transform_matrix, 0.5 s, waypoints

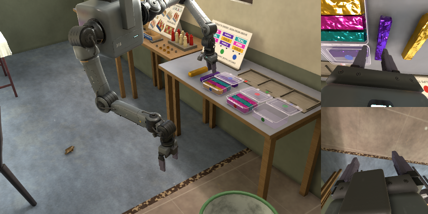R 474 -210 752, 0 0 -100, 0 -100 0, 94. L 273 566 881, 7 15 -99, -89 45 1, 41. Base. Camera 1231 -1154 1857, -54 65 -54, 79 60 -6
right matrix: 1.000 0.000 0.000 0.474 0.000 -1.000 0.001 -0.210 0.000 -0.001 -1.000 0.752; gripper: 0.094
left matrix: -0.445 -0.893 0.068 0.273 -0.880 0.450 0.151 0.566 -0.166 0.007 -0.986 0.881; gripper: 0.041
base: 0.000 0.000 0.000

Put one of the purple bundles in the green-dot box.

right matrix: 1.000 0.000 0.000 0.474 0.000 -1.000 0.000 -0.210 0.000 0.000 -1.000 0.752
left matrix: -0.360 -0.931 0.059 0.253 -0.917 0.364 0.162 0.576 -0.172 0.004 -0.985 0.855
